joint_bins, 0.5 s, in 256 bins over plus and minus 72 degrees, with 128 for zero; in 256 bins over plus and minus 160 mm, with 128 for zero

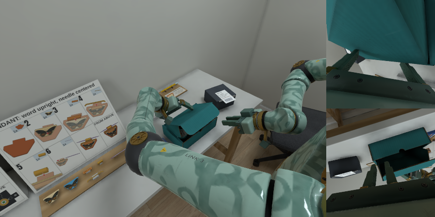R joints 57 29 -104 133 28 -120 143, 377 -61 906, 81 13 -57, -8 99 12, 22. L joints 76 20 -88 56 139 -72 6, 555 40 888, -12 -65 -75, 53 59 -61, 110. Torso joints 350. Base. Camera 160 382 1430, 61 -39 -69, -61 -79 -10

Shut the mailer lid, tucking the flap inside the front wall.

138 128 149 127 179 153 110 51 128 128 128 128 128 128 128 255 128 128 128 128
